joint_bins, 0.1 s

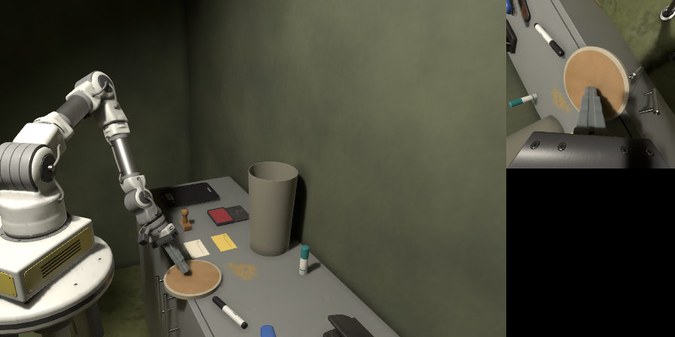R joints -15 70 -32 133 15 -19 -13, 288 -233 42, 1 -56 -83, -2 83 -56, 0. Torso joints 417. Camera -599 -723 783, 88 28 -38, 32 -95 3

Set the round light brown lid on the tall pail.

99 143 122 125 149 141 133 0 128
